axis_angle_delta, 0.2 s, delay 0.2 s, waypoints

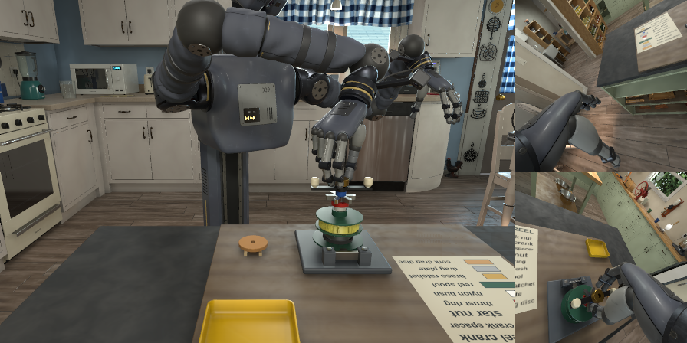R 552 -80 159, 0 0 -100, 31 -95 0, 32, tips 15 24 124, 23 70 125, 6 70 125, -10 40 66, -22 39 59. L 378 425 212, 0 0 -100, -100 0 0, 96, tips 15 12 123, 21 -106 124, 4 -106 125, -13 -107 122, -28 -104 102. Base. Camera 989 -514 344, -83 49 -28, 51 86 0

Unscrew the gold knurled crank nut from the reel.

right position: 0.0 0.0 0.0; rotation: 0.00 0.00 -1.00 39.4; gripper: 1.7; thumb: 0.0 0.7 0.0; index: 0.0 -1.0 0.0; middle: 0.0 -0.9 0.0; ring: 0.0 0.0 -0.1; little: 0.0 0.0 0.0
left position: 0.0 0.0 0.0
base: 0.0 0.0 0.1
